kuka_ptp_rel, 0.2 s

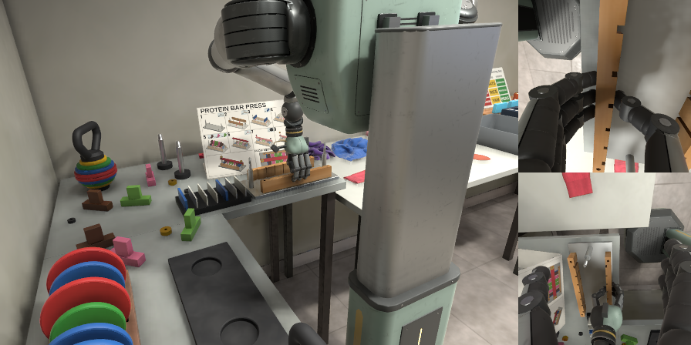R joints 126 55 -130 121 -71 12 -30, 454 -306 261, 1 0 -100, -100 -2 -1, 126, tips 0 -75 145, 23 74 147, 0 74 147, -23 74 147. L joints 83 -6 -115 75 -65 6 -9, 450 -78 51, -11 -1 -99, 99 -2 -11, 12, tips 0 16 144, 23 -14 146, 0 -14 146, -23 -14 147. Torso joints 903. Base. Camera -518 506 548, 84 -38 -39, -43 -90 -4

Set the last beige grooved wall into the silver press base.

R: PTP_REL {A1 -0.03, A2 -0.03, A3 -0.02, A4 -0.10, A5 0.02, A6 0.03, A7 -0.08}
L: PTP_REL {A1 -0.24, A2 -0.14, A3 -0.18, A4 -0.43, A5 0.15, A6 0.01, A7 -0.22}
L: GRIP(0.2)
L: SET_thumb({thumb_x 0.0, thumb_y 21.1, thumb_z 12.6})
L: SET_index({index_x 0.0, index_y -12.7, index_z 5.7})
L: SET_middle({middle_x 0.0, middle_y -14.9, middle_z 7.9})
L: SET_ring({ring_x 0.0, ring_y -12.9, ring_z 5.9})
